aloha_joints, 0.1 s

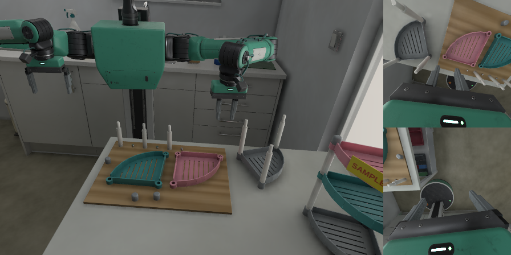R joints 112 59 -91 126 -71 97 -112, 434 -251 235, 0 0 -100, 0 -100 0, 110. L joints 107 58 -96 96 100 -97 37, 594 367 217, 1 0 -100, -3 -100 0, 37. Torso joints 599. Base. Camera 1355 165 631, -85 10 -52, 9 99 5
[1.872, 1.014, -1.674, 1.680, 1.738, -1.695, 0.644, 0.34, 1.952, 1.035, -1.594, 2.204, -1.233, 1.699, -1.953, 1.00, 0.599, 0.000, 0.000, 0.000]

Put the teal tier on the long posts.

[1.870, 0.944, -1.698, 1.664, 1.748, -1.662, 0.849, 0.33, 1.950, 1.036, -1.595, 2.206, -1.235, 1.697, -1.953, 1.00, 0.600, 0.000, 0.000, 0.000]
